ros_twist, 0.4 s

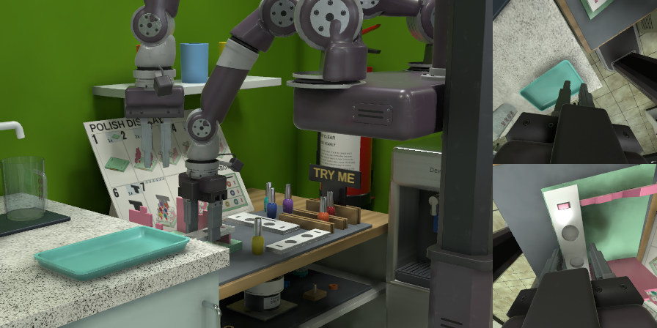R 401 139 61, 0 0 -100, 100 3 0, 53. L 280 369 262, 0 0 -100, -69 -72 1, 19. Base. Camera -646 1193 493, 65 -74 -19, -75 -66 0

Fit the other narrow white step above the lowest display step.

right_twist: {linear: {x: 0.002, y: -0.035, z: 0.105}, angular: {x: 0.00, y: 0.00, z: -0.07}}
right_gripper: {position: 0.053}
left_twist: {linear: {x: 0.007, y: -0.099, z: 0.026}, angular: {x: 0.00, y: 0.00, z: -0.17}}
left_gripper: {position: 0.024}
cmd_vel: {linear: {x: 0.000, y: 0.000}, angular: {z: 0.000}}
